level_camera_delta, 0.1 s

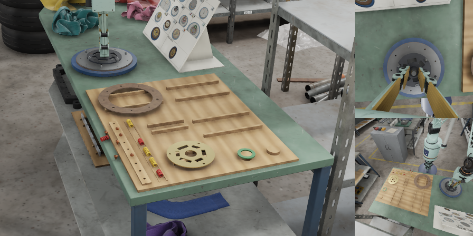R -243 854 1996, 0 100 0, 16 0 -99, 32. Base. Camera 919, 2 50 87, 100 -4 0

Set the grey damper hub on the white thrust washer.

R500499500500500500469 B500500500
